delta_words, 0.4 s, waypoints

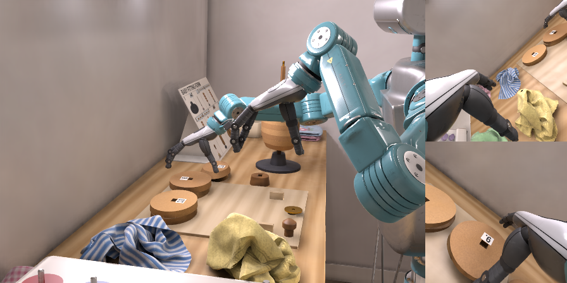R -52 440 1445, -6 98 -17, -99 -4 15, 96, tips 15 -26 115, 21 119 116, 4 119 117. L 113 237 939, 0 100 0, 98 0 -22, 96, tips 15 12 123, 21 -106 124, 4 -106 125. Base. Camera 1289, 1 24 97, 100 -2 0

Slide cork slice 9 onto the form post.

R left 1 down 32 away 1t500500500i500500500 L right 0
